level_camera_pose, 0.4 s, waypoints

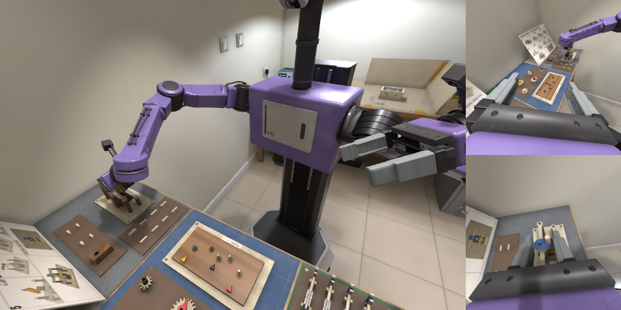R -430 428 508, -71 57 41, 50 0 86, 38. L 191 211 266, -95 32 0, 10 29 95, 94. Base. Camera 537, -4 57 82, 100 7 0
R393607377429557541550500586038 L548553316405532500510529595094 B500500500

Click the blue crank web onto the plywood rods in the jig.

R392610377429557541550500586001
